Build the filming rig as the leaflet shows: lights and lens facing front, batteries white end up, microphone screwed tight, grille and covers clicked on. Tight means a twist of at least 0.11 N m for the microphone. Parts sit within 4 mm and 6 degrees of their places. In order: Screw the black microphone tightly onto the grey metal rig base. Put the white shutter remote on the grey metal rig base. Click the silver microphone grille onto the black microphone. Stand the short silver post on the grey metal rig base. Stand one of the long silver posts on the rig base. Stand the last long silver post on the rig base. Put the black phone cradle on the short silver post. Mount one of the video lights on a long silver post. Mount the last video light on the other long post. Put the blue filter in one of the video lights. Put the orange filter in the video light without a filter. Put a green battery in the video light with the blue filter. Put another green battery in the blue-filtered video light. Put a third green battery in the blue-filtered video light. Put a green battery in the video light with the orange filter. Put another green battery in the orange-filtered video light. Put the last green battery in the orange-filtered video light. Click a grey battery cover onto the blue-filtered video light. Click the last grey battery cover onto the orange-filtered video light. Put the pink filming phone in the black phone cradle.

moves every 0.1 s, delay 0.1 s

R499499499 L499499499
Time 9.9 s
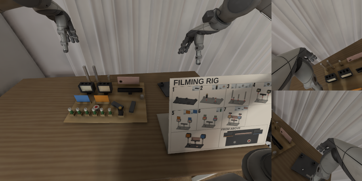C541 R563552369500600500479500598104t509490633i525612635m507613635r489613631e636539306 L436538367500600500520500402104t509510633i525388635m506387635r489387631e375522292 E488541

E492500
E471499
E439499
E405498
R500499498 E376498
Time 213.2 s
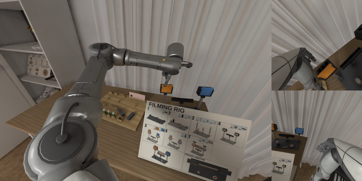C533 R634569306473595514556504583104t509490633i525612635m507613635r489613631e644559199 L551585408489599504470501405058t510500634i516399636m507453580r489457571e456534372 E546533

L462509489499519500500t502491500i500510500
L465508489499519500500t502490500i500510500
L467507490499519500500t502490500i500510500
L468507491499519500500t502490500i500510500
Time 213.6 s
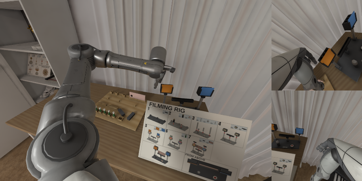C533 R635569306474595514556504583104t509490633i525612635m507613635r489613631e644559199 L537588404490599507445500416039t512488634i516411636m507453580r489457571e436533367 E546533

L469507491499519500500t501491500i500510500
L470507492499519500500t501492500i500510500
L471506492500520500500t501493500i500506500
L471506492500520499500t501492500i500506500
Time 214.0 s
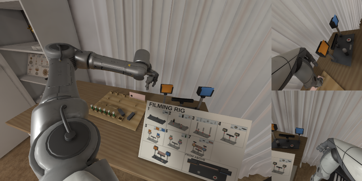C533 R635569306474595514556504583104t509490633i525612635m507613635r489613631e644559199 L524592401492599509424500435022t514477634i516424636m507453580r489457571e420531359 E546533

L472506492499519499500t500499500i501506499
L472507492499519500500i500502500
L473507492499519500500t500499500i499501500
L473506492499519500500t500496499i500503499
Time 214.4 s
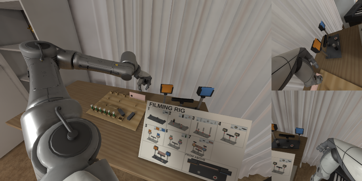C533 R635569306474595514556504583104t509490633i525612635m507613635r489613631e644559199 L513595399495599511409500459017t515474634i517429636m507453580r489457571e409528350 E546533

L472506493500519500500t501489498i501510497m500500498r500499498
L472506493500519500500t500499500i500499500m500500501r500499500
L472506493499520501500t500499500i500500501m500500501
L472506492499520501500t499503501i499495501r500501501
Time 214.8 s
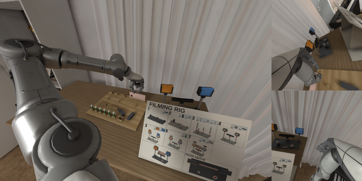C533 R635569306474595514556504583104t509490633i525612635m507613635r489613631e644559199 L501597396498599513401500485009t516468633i517432635m507453580r489456571e403525343 E546533

L472506492499519500500
L472506491499519500500e496504497
L471507491499520501500
L470507491499520501500
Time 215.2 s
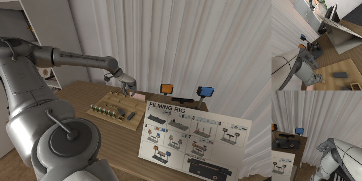C533 R635569306474595514556504583104t509490633i525612635m507613635r489613631e644559199 L490600394502599513401500513012t515470634i516430635m507453580r489457571e399525338 E546533

L469508491499520501500
L468509491499520501500
L467512491499519501500
L466518491499519501500
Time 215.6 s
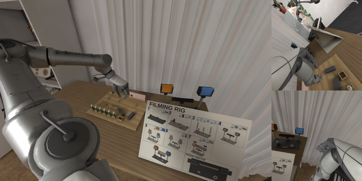C533 R635569306474595514556504583104t509490633i525612635m507613635r489613631e645559199 L477604391505599512408500540012t515470634i516430635m507453580r489457571e396525335 E546533

L467527491499519501500
L472535492499517501500
L481541494
L490539496499503501500
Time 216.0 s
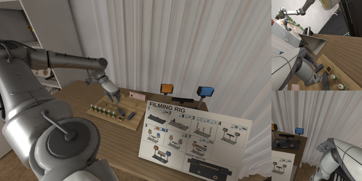C533 R635569306474595514556504583104t509490633i525612635m507613635r489613631e645559199 L465616388508599510421500561012t515470634i516430635m507453580r489457571e398526338 E546533

L496530497
L499518498
L499507498
L500501498
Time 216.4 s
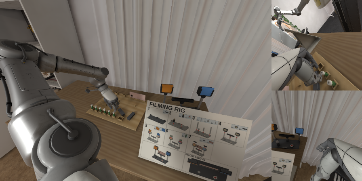C533 R635569306474595514556504583104t509490633i525612635m507613635r489613631e645559199 L463628387507599509422500562012t515470634i516430635m507453580r489457571e401527341 E546533

L500499498
hold
L500502499
L501508500
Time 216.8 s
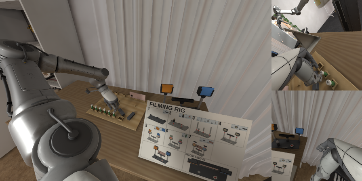C533 R635569306474595514556504583104t509490633i525612635m507613635r489613631e645559199 L463628387507599509421500562012t515470634i516430635m507453580r489457571e401527341 E546533

L502513500
L502514499
L500510499
L500505498
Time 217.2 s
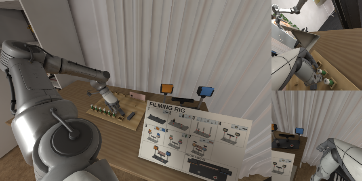C533 R635569306474595514556504583104t509490633i525612635m507613635r489613631e644559199 L463634388507599509421500562012t515470634i516430635m507453580r489457571e403529345 E546533

hold
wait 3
Lt500499500
Lt501495500i500503500
hold
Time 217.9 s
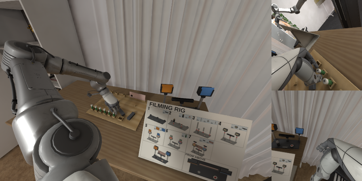C533 R635569306474595514556504583104t509490633i525612635m507613635r489613631e645559199 L463634388507599509421500562010t515468634i516430635m507453580r489457571e403529345 E546533

Lt501496500i500504500
Lt501496500i501504500
Li500504500
Lt500496500i500504500
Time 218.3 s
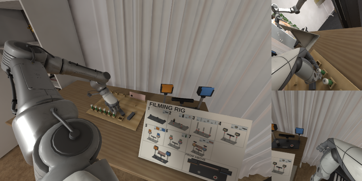C533 R635569306474595514556504583104t509490633i525612635m507613635r489613631e645559199 L463634388507599509421500562003t516463634i517435635m507453580r489457571e403529345 E546533

Lt500499500i499500500
Lt500495498i501504498m499500499r500500499
L500499499t501491497i502509497m500500496r500500497
Lt501491497r500500497
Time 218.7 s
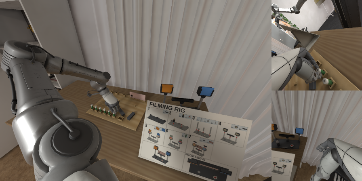C533 R635569306474595514556504583104t509490633i525612635m507613635r489613631e645559199 L463634388507599509421500562001t517462634i517436635m507453579r489457570e403529345 E546533

Lt500491497i501509497m500500497r500500497
Lt501490497i501509497m500500497r500500497
Lt500491497m500500497r500500497
Lt500490497i501510497m500500497r500499497
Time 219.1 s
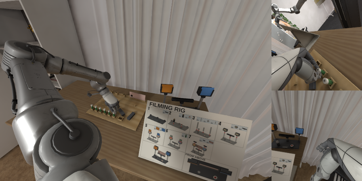C533 R635569306474595514556504583104t509490633i525612635m507613635r489613631e645559199 L463634388507599509421500562001t517461634i517436635m507453574r489457566e403529345 E546533

Lt500490497m500500497r500499497
Lt501490497i502510497m500500497r500499497
Lt501489497m500500497r500499497
Lt501489496i502511496m500500497
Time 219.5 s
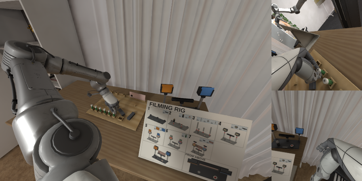C533 R635569306474595514556504583104t509490633i525612635m507613635r489613631e645559199 L463634388507599509421500562001t517461634i518437635m507453571r489455562e403529345 E546533

L500493498t500489496m500499498r500499499
L500486498t501489496m500499498r500498499
L500482498t501488496
L500481498t501488496
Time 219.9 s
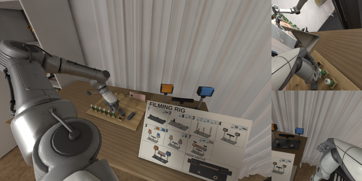C533 R635569306474595514556504583104t509490633i525612635m507613635r489613631e645559199 L463630388507599509421500562001t517461634i517437635m507452568r489453560e402528343 E546533

L500487499t501487496i502512496
L500494499t501487496
Lt501487496
Lt501488496
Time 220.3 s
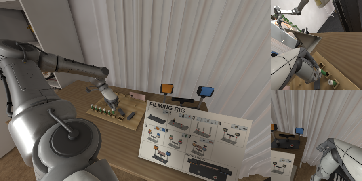C533 R635569306474595514556504583104t509490633i525612635m507613635r489613631e645559199 L463627388507599509421500562001t517461634i518437635m507452568r489453560e401527341 E546533

Lt501488496
L506497498500499500500t501488496
L514494499500498500500t501488496
L526490501500497500500t501488496
L537486503501495500500t501488496
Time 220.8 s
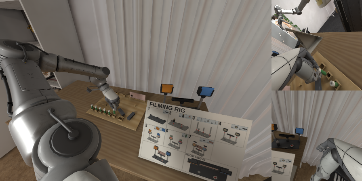C533 R635569306474596514556504583104t509490633i525612635m507613635r489613631e645559199 L466626388507599509421500561001t517461634i518437635m507452568r489453560e401527342 E546533

L546483503501494500500t501488496
L550480503500492499500t501488496
L552480503500491499500t501488496
L552480504500491499500t501488496
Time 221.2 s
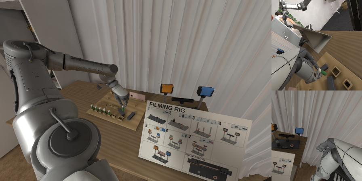C533 R635569306474596514556504583104t509490633i525612635m507613635r489613631e644559199 L486618390506599510415500552001t517461634i518437635m507452568r489453560e407528348 E546533

L552480503501490499500
L553480503501490499500e527500521
L553480503501489499500
L553479504501489499500
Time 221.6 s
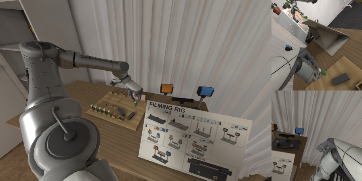C533 R635569306474596514556504583104t509490633i525612635m507613635r489613631e645559199 L508611392505599510408500540001t517461634i518437635m507452568r489453560e416528355 E546533

L552480503500488498500
L552480504501488498500
L552480504501488499500
L553480504501488499500
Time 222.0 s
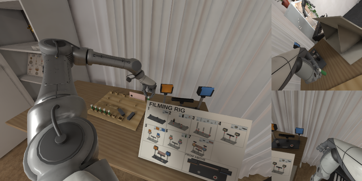C533 R635569306474596514556504583104t509490633i525612635m507613635r489613631e644559199 L529602394504599511403501524001t517461634i518437635m507452568r489453560e428528362 E546533

L553480503501488499500e544496517
L553480503501488499500e546492514
L552480503501488499500
L552480504501488498500
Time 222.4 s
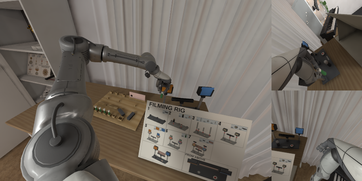C533 R635569306474596514556504583104t509490633i525612635m507613635r489613631e644559199 L551594396502599511400502507001t517461634i518437635m507452568r489453560e445525367 E546533

L552481504501488498500
L552481504501488499500
L553480504501488499500e555495503
L553480504501488499500e557495500
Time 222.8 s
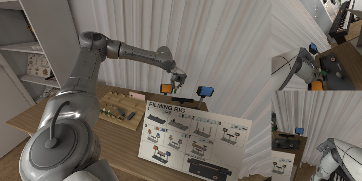C533 R635569306474596514556504583104t509490633i525612635m507613635r489613631e644559199 L573587398501599511401502490001t517461634i518437635m507452568r489453560e465522369 E546533

L553480504502489499500e558497497
L551481504502490499500e558498494
L551481505501490499500
L552480505501490499500
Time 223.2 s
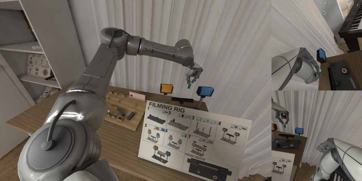C533 R634569306474596514556504583104t509490633i525612635m507613635r489613631e644559199 L595579400500599511403503475001t517461634i518437635m507452568r489453560e486519367 E546533

L553481504501491500500
L552483504502492500500
L549494503502493499500
L543508503502494499500
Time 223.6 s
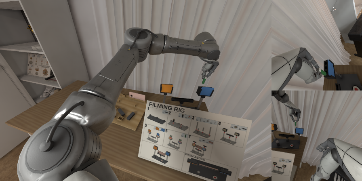C533 R634569306474596514556504583104t509490633i525612635m507613635r489613631e644559199 L617571403499599511407503464001t517461634i518437635m507452568r489453560e511522359 E546533

L528519502
L512524500e526521491
L501520500
L498513498
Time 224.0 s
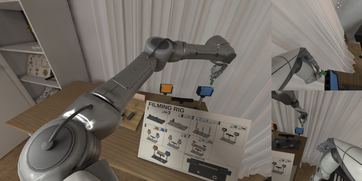C533 R634569306474595514556504583104t509490633i525612635m507613635r489613631e643559200 L627579404499599512408503460001t517461634i518437635m507452568r489453560e520528355 E546533

hold
L499502497
hold
hold
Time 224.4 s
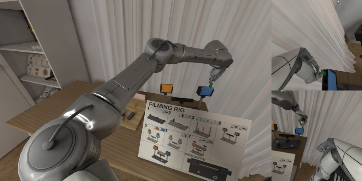C533 R634569306474596514556504583104t509490633i525612635m507613635r489613631e644559199 L627581404499599512408504460001t517461634i518437635m507452568r489453560e521528355 E546533

L498499498
L498500498500499500500
L498501499
L498502498
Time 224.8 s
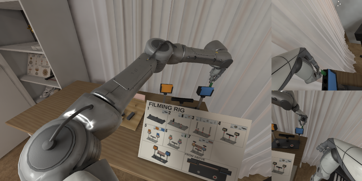C533 R634569306474595514556504583104t509490633i525612635m507613635r489613631e644559200 L627582404499599512409504459001t517461634i518437635m507452568r489453560e521529355 E546533

L498503498500500499500
L499504497
L499505497
L499505497
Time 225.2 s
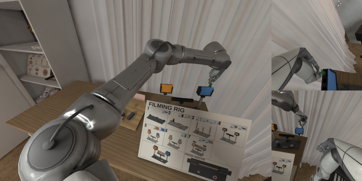C533 R634569306474595514556504583104t509490633i525612635m507613635r489613631e644559199 L627583405500599512409505459001t517461634i518437635m507452568r489453560e520530356 E546533

L498505497
L498505497
L498505497
L499505497
